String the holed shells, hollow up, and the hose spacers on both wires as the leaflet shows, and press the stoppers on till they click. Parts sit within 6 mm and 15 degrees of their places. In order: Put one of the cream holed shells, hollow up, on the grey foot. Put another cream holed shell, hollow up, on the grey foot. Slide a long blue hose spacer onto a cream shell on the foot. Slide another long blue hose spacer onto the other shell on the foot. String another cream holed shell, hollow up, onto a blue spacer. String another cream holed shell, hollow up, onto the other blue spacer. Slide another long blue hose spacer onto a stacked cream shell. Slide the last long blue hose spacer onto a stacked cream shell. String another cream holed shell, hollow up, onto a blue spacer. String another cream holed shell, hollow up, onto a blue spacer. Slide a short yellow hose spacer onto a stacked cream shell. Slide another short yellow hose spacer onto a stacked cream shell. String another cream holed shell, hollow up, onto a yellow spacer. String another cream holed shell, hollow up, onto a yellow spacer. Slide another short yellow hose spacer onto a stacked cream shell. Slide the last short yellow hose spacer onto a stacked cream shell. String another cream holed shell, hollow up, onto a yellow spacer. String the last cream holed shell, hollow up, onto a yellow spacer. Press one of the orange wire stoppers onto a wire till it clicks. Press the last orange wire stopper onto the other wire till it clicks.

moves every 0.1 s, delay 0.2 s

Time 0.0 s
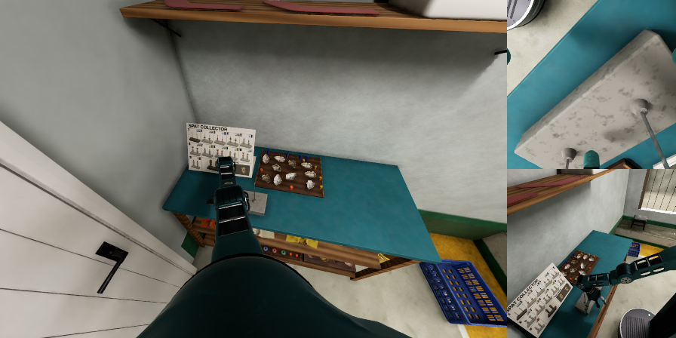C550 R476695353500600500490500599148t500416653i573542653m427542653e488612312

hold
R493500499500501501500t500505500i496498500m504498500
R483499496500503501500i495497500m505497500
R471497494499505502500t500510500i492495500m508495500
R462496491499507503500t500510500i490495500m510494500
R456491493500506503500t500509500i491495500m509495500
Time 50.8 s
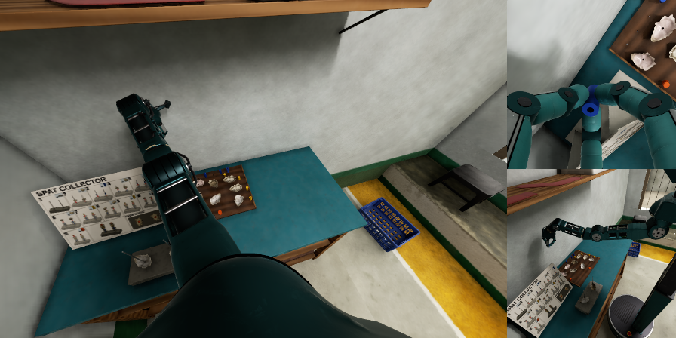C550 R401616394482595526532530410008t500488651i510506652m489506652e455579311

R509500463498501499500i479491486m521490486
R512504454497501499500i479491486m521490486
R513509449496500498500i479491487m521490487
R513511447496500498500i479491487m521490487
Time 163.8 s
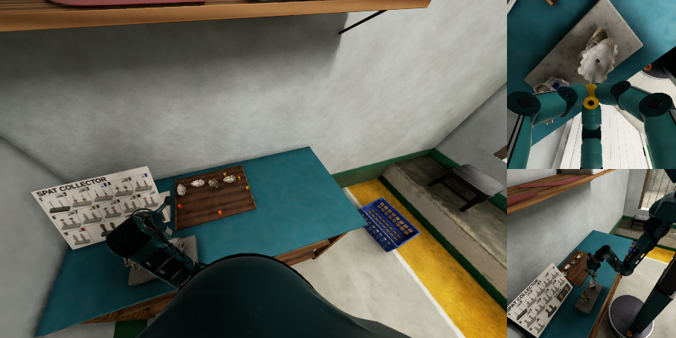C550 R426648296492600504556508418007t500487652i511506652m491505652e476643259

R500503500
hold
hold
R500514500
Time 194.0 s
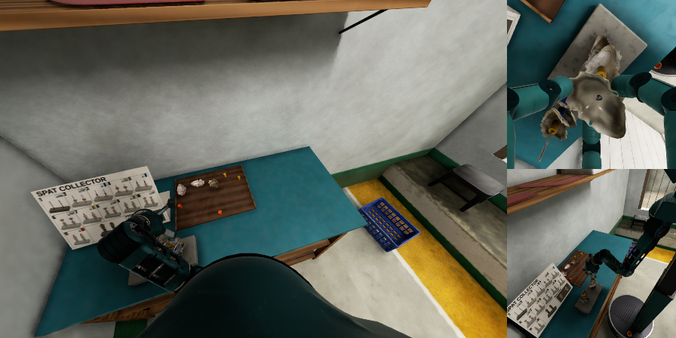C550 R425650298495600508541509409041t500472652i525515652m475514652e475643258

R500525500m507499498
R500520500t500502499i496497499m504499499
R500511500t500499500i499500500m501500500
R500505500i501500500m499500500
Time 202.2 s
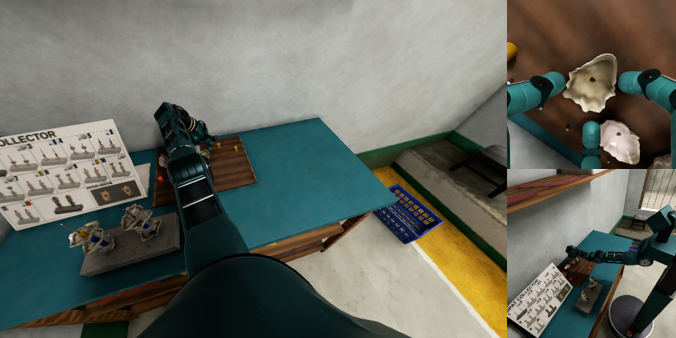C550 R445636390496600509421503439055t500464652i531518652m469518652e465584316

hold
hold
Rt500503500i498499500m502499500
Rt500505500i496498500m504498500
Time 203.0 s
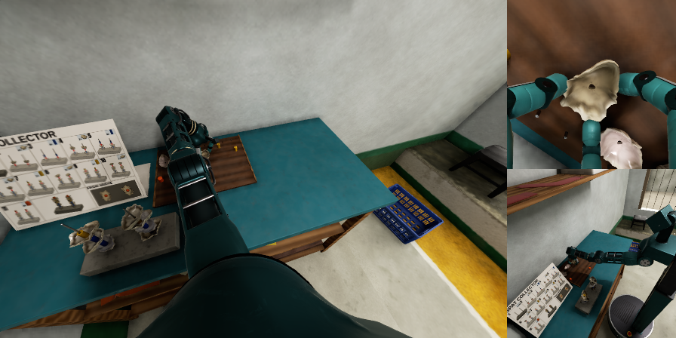C550 R445639390496599510421503439048t500469653i528516652m472516652e465584316

R500499500t500501500i499500500m503498501
R500496500t500502499i497498499m502499500
R500492500t500506498i493496497m506497498
R500486500t500508497i491495496m508496496
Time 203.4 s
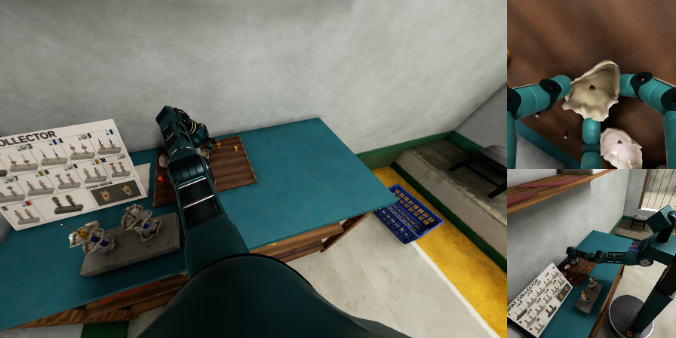C550 R445639390496599510421503439043t500472653i526515653m473515653e465584316

R501481500
R501477500
R500477500i492495498
R500485500
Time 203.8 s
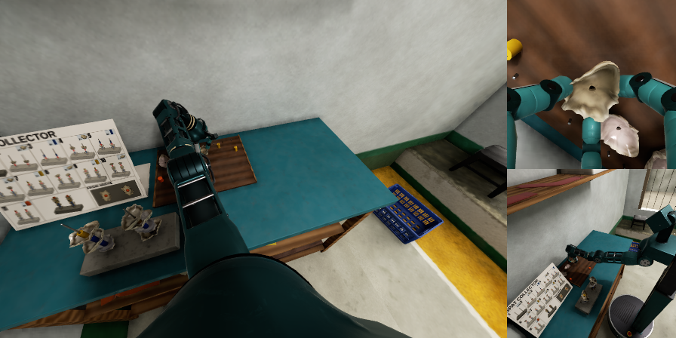C550 R445633390496599510421503439041t500473652i525514652m474515652e465583316

hold
hold
hold
R500499500
R500495500e500497499
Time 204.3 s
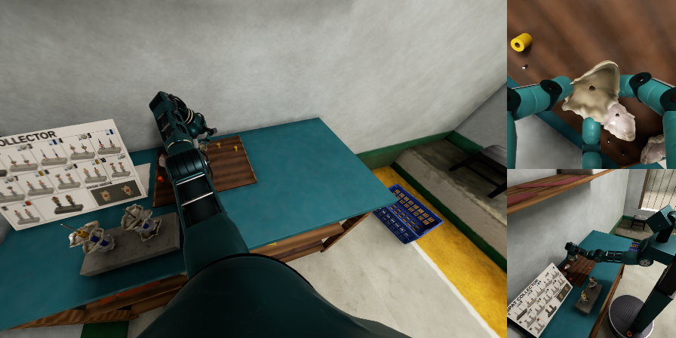C550 R445628390496599510421503439041t500473652i525514652m474515652e465581317

R500489500e500491499
R500483500e500485499
R500479500e500482499
R500479499e500483500
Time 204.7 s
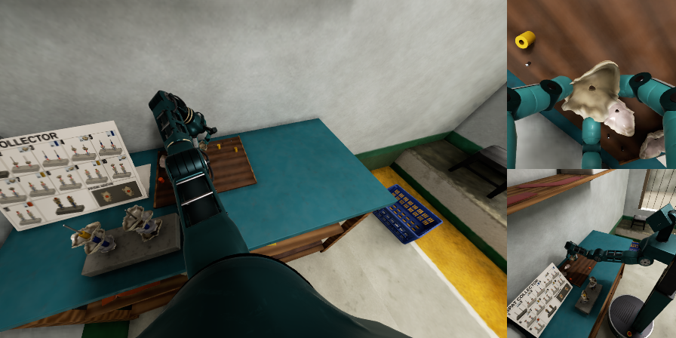C550 R445627390496599510421503439041t500473652i525514652m474515652e465582317

R500482499e500484500
R500484500e500484499
R500485500e500484500
R500484500e500484500
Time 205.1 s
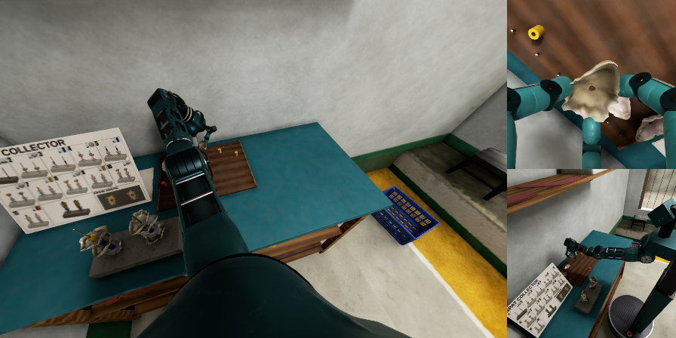C550 R445625390496599510421503439041t500473652i525514652m474515652e464581317

R500484500e501484499
R500484500e500484499
R500485500e500485499
R500485500e501485499
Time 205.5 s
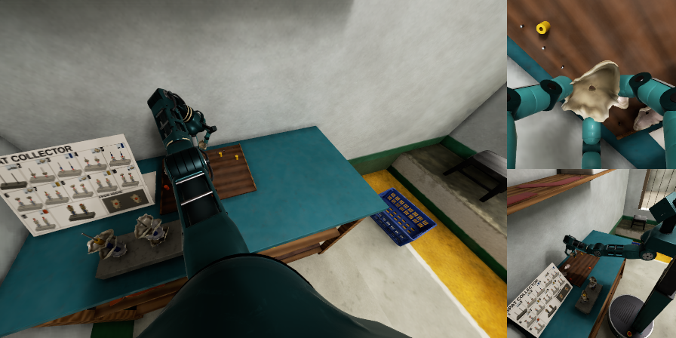C550 R445625390496599510421503439041t500473652i525514652m474515652e464581317

R500483500e501483499
R500480500e501481499
R500481500e501481499
R500481500e501482499
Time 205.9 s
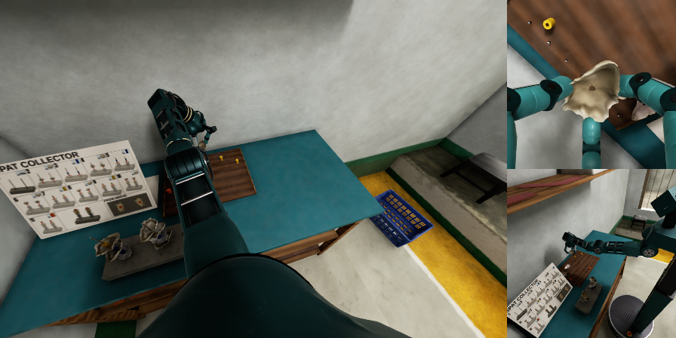C550 R445625390496599510421503439041t500473652i525514652m474515652e464581317

R500484500e501484499
R500484500e501484499
R500483500e501483499
R500482500e501483499
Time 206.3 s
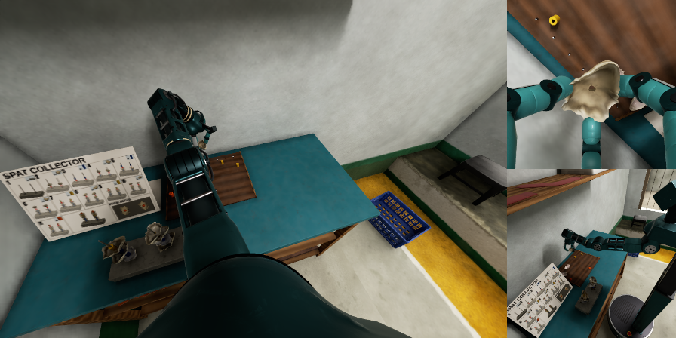C550 R445625390496599510421503439041t500473652i525514652m474515652e464581317

R500482500e501483499
R500483500e501483499
R500484500e501483499
R500483500e501483499
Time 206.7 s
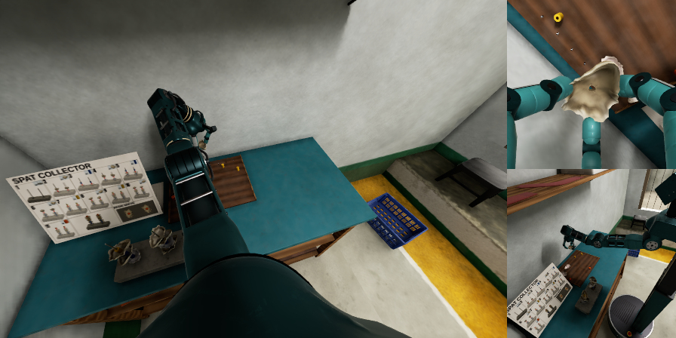C550 R445625390496599510421503439041t500473652i525514652m474515652e464580317

R501483500e500484500
R501486500e500486499
R500492500e501488498
R500497500
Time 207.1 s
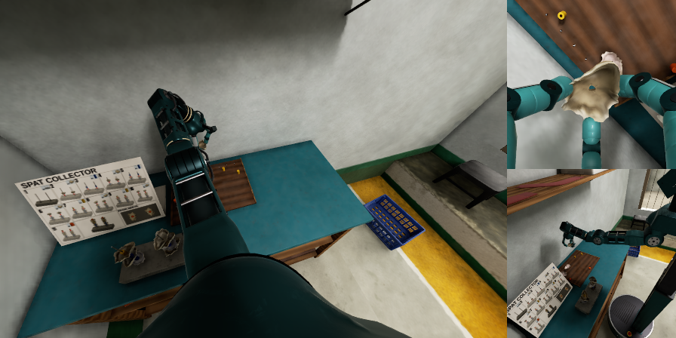C550 R445625390496599510421503439041t500473652i525514652m474515652e464581317

hold
hold
Ri492494497m506496498
hold
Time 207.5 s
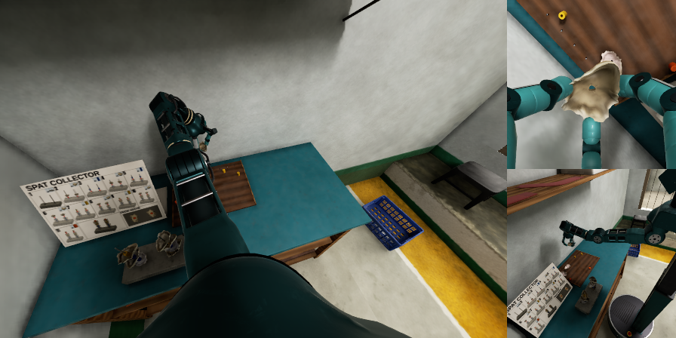C550 R445628390496599510421503439041t500473652i525514652m474515652e465581317

R497498495500498500500
R492496484500494500500
R486495471500489500500
R480495460499485500500
R478497453499483499500
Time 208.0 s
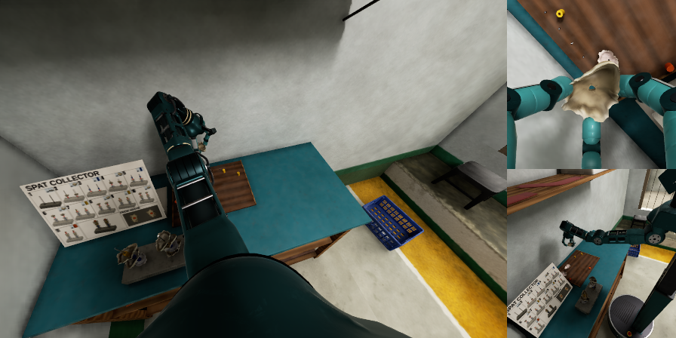C550 R444627389496599510422503437041t500473652i525514652m474515652e464586315

R476499450499482499500
R476500450499481500500t500506498i492494497m506496498
R476501451498480500500i492494497m506496498
R477502453499481500500i492494497m506496498
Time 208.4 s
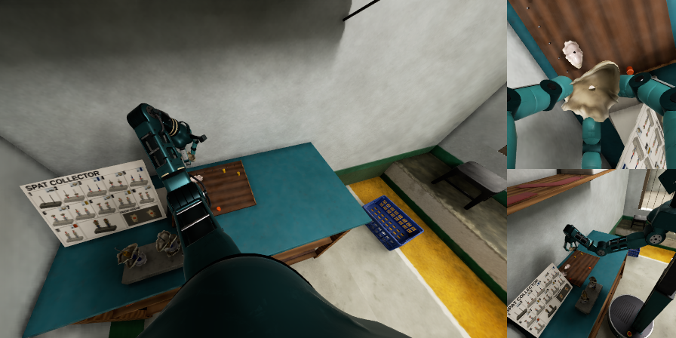C550 R435625369494599508441503420041t500473652i525514652m474515652e460604304

R477503454500481501500i492494497m506496498
R478504454501481502500i492494497m506496498
R479504455501481502500i492494497m506496498
R479504456501481501500i492494497m506496498
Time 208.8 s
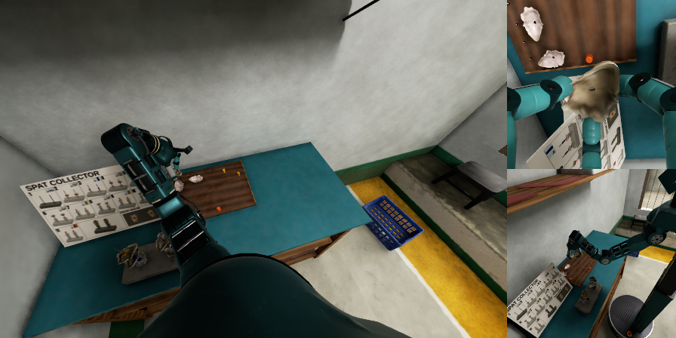C550 R425626348491599506466503406041t500472652i525514652m474515652e457615293

R479505457501481501500i492494497m506496498
R479505458500481501500i492494497m506496498
R480505459499481500500i492494497m506496498
R480506459499481499500i492494497m506496498
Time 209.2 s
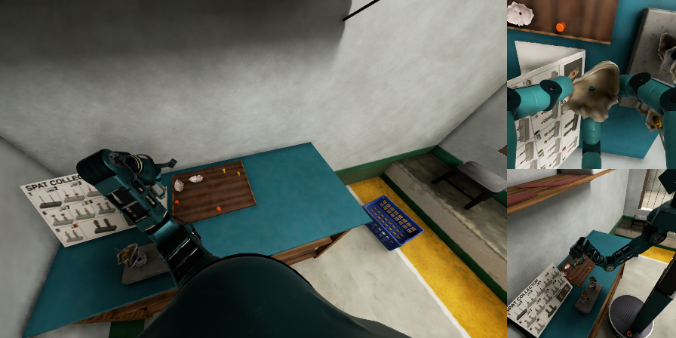C550 R417627331488599506490505401041t500472652i525514652m474515652e455622282

R480507459499481499500i492494497m506495498
R480507460499481499500i493494497m506495498
R480507461498481499500i493494497m506495498
R481508462498481498500i493494497m506495498
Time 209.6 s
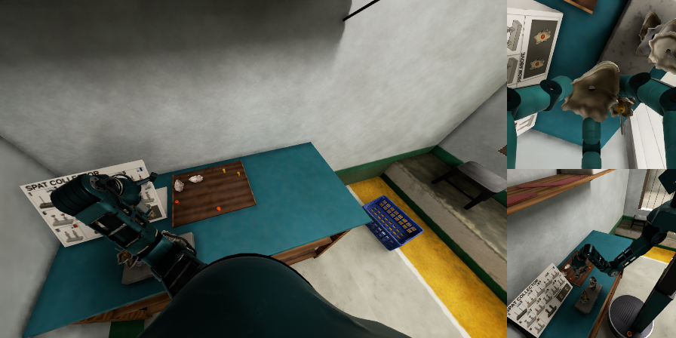C550 R407630310488599502522505403041t500472652i525514652m474515652e453626272

R482508463497482497500i493494497m506495498
R484508467497484497500i493494497m506495498
R487507473498487498500i493494497m506495498
R490506481499491500500i493494497m506495498
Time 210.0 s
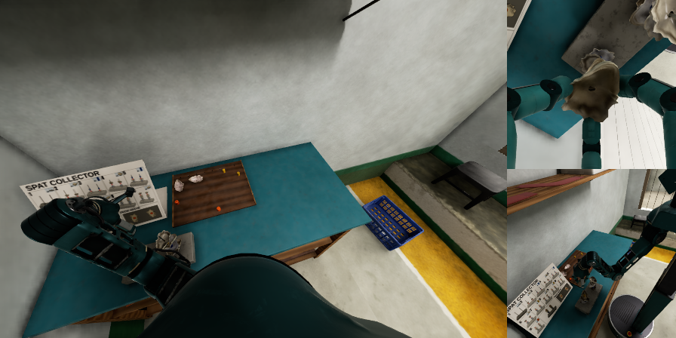C550 R399634294491600496549501413041t500472652i525514652m474515652e451628265

R495503491i493494497m506495498
R500501498500499500500i493494497m506495498
Ri493494497m506495498
Ri493494497m506495498
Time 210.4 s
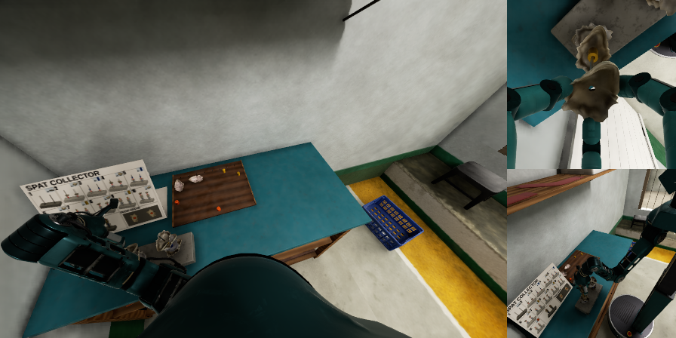C550 R395636285494600494560499420041t500472652i525514652m474515652e451628261

R500500501i493494497m506495498
R499502502i493494497m506495498
R499505502i493494497m506495498
R500507501i493494497m506495498
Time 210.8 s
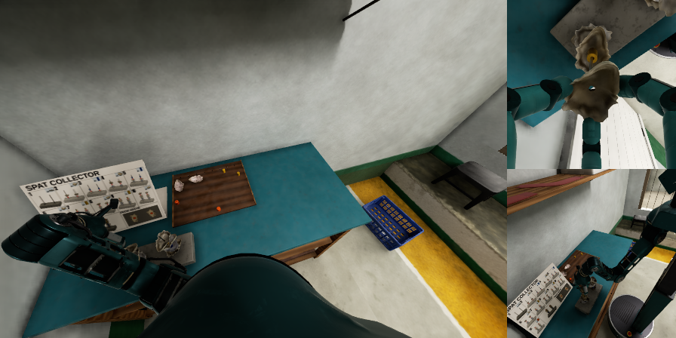C550 R395637285494600494561499420041t500472652i525514652m474515652e451628261

R500506500i493494497m506495498
R500505500i493494497m506495498
R500504500i493494497m506495498
Ri493494497m506495498
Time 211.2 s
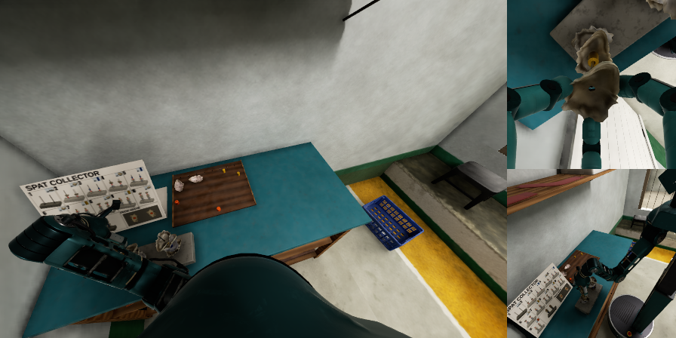C550 R395639286494600494561499420041t500472652i525514652m474515652e452629261

Ri493494497m506495498
Ri493494497m506495498
Ri493494497m506495498
R500504500i493494497m506495498
R500513500i493494497m506495498
R500521500i493494497m506494498
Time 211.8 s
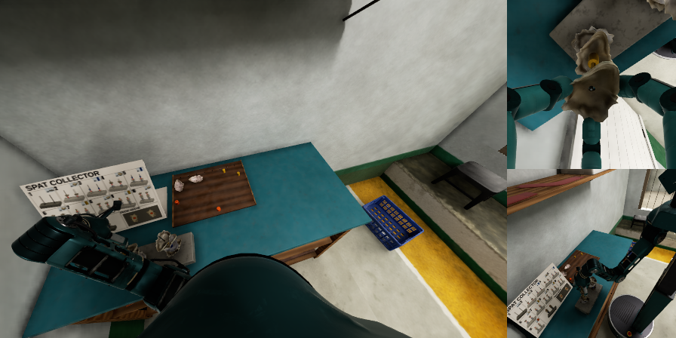C550 R395640286494600494561499420041t500472652i525514652m474515652e452630260

R500524500i493494497m506494498
R501521500t500504499i496496498m504497499
R501513500t500501500i499499500m501499500
R500506500t500499500i501500500m499500500
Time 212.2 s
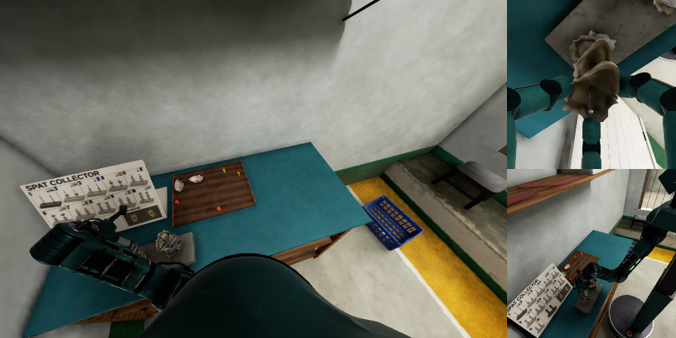C550 R395648286494600494561499420041t500472652i525514652m474515652e456633259

Rt500499500i501501500m499501500
Rt500498500i502501500m498501500
Rt500498500i502501500m498501500
Rt500492500i506503500m494504500
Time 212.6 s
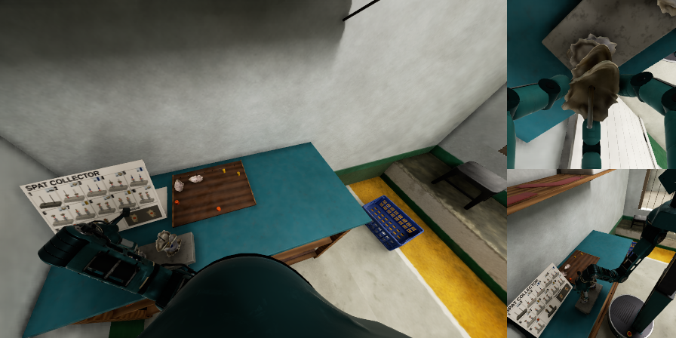C550 R395652286494600494560499420044t500470653i527515653m473516652e458634258

Rt500491500i507504500m493504500
Rm496503500
hold
R500498500
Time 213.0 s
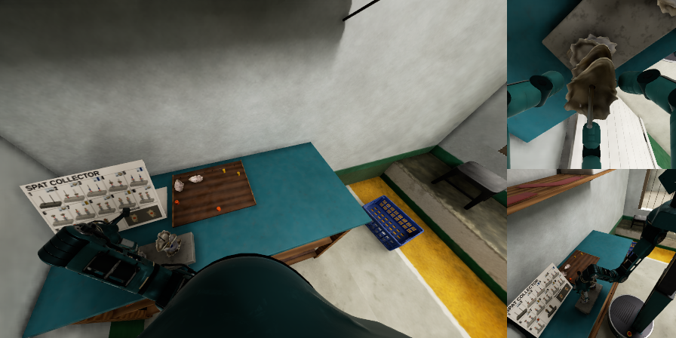C550 R395652286494600494561499420059t500462653i532519653m467519652e458634258

R500487500
R501473500
R504463504500501500500
R509460511500502500500
